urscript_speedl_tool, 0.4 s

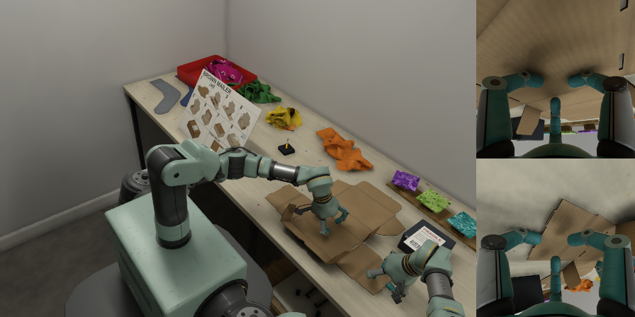R 466 968 629, -18 91 37, -55 -41 73, 43, tips 0 -32 134, 25 14 132, -24 14 133. L 352 976 836, 34 94 4, -55 17 82, 41, tips 0 29 133, 25 -14 133, -24 -14 133. Base. Camera 984, 2 63 77, 100 -3 0

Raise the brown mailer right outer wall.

speedl(in_tool([-0.002, 0.019, -0.036, -0.45, -0.01, 0.02]), a=5) # right
rq_move(209) # right
set_thumb([0.000, 0.006, -0.001]) # right
set_index([0.000, 0.000, 0.000]) # right
set_middle([0.000, 0.000, 0.000]) # right
speedl(in_tool([0.000, 0.000, 0.000, 0.00, 0.00, 0.00]), a=5) # left
rq_move(169) # left
set_thumb([0.000, 0.000, 0.000]) # left
set_index([0.000, 0.000, 0.000]) # left
set_middle([0.000, 0.000, 0.000]) # left
set_base([0.000, 0.000, 0.002])
